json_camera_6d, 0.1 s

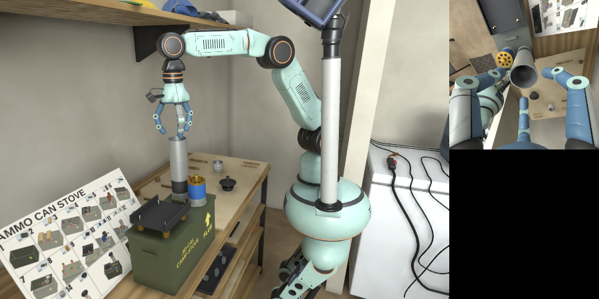R -153 -62 894, 1 94 33, -40 -30 87, 69, tips 0 -43 147, 36 21 147, -37 21 147. Base. Camera 659, 0 -94 -34
{"arm": {"position": [-0.153, -0.062, 0.894], "rotation": [-0.917, 0.142, -0.373, -0.399, -0.302, 0.866], "gripper": 0.069, "thumb": [0.000, -0.043, 0.147], "index": [0.036, 0.021, 0.147], "middle": [-0.037, 0.021, 0.147]}, "base": [0.000, 0.000, 0.000]}

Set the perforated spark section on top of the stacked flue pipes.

{"arm": {"position": [-0.153, -0.072, 0.896], "rotation": [-0.917, 0.142, -0.373, -0.399, -0.302, 0.866], "gripper": 0.074, "thumb": [0.000, -0.047, 0.147], "index": [0.040, 0.023, 0.147], "middle": [-0.041, 0.023, 0.147]}, "base": [0.000, 0.000, 0.000]}
